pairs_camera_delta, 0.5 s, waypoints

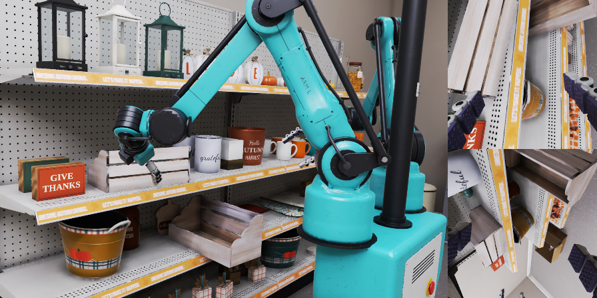R 260 20 1573, -83 55 11, 40 73 -56, 116. L -231 57 1168, -5 45 89, 74 61 -27, 99. Camera 1103, 4 -99 -14

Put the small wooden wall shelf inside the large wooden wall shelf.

R: position x=+39 y=+6 z=+46 rotation rx=+36.1 ry=-28.5 rz=-9.7 | L: position x=-32 y=-51 z=+25 rotation rx=-8.4 ry=+10.4 rz=+45.1 grip=-28
